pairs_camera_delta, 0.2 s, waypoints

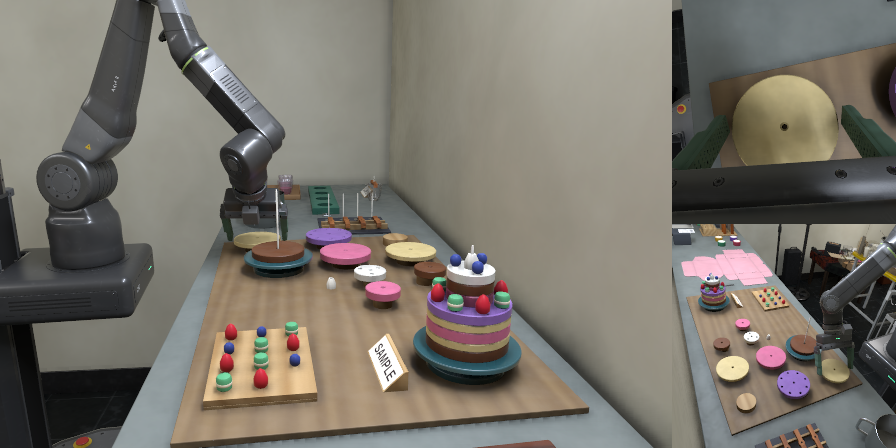R -175 23 1151, 0 69 73, 100 0 1, 110. Base. Camera 357, 0 -97 -25

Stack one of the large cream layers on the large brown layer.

position x=+0 y=+0 z=+0 rotation rx=+0.0 ry=+0.0 rz=+0.0 grip=-14 | base forward=+0 left=+0 turn_left=+0.0
